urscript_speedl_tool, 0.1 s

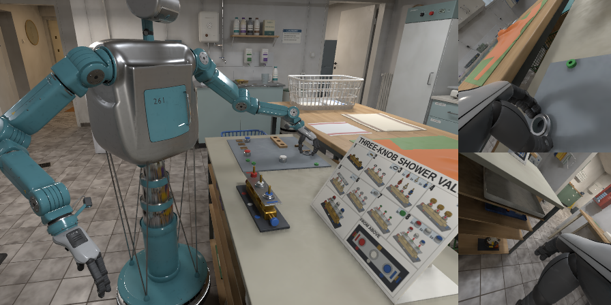R -337 539 526, 0 100 0, 80 0 -60, 96, tips 15 -12 123, 21 106 124, 4 106 125. L 420 515 1359, 0 100 -1, -92 0 40, 44, tips 16 -17 124, 24 -77 126, 7 -76 125. Base. Camera 1337, 0 36 93, 100 -1 0

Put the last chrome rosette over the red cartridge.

speedl(in_tool([0.000, 0.000, 0.000, 0.00, 0.00, 0.00]), a=5) # right
rq_move(0) # right
set_thumb([0.000, 0.000, 0.000]) # right
set_index([0.000, 0.000, 0.000]) # right
set_middle([0.000, 0.000, 0.000]) # right
speedl(in_tool([0.003, -0.003, -0.011, 0.00, 0.00, 0.00]), a=5) # left
rq_move(190) # left
set_thumb([0.000, 0.000, 0.000]) # left
set_index([0.001, 0.025, 0.001]) # left
set_middle([0.001, 0.013, 0.000]) # left
set_base([0.000, 0.000, 0.00])
